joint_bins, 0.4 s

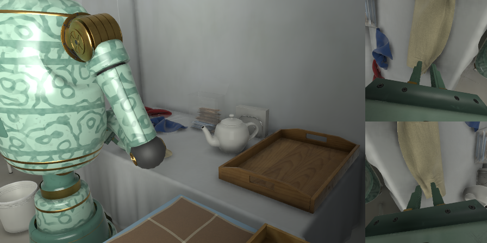R joints 14 23 -71 119 14 -107 17, 321 -64 34, 60 0 -80, 80 -1 60, 25. L joints 36 31 -94 121 25 -110 39, 324 91 31, 61 -1 -79, -79 0 -61, 22. Torso joints 347. Base. Camera -334 -904 495, 68 66 -31, 68 -73 -5

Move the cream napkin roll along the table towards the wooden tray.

95 116 161 135 112 137 89 64 124 129 131 135 133 120 129 51 128 128 128 128
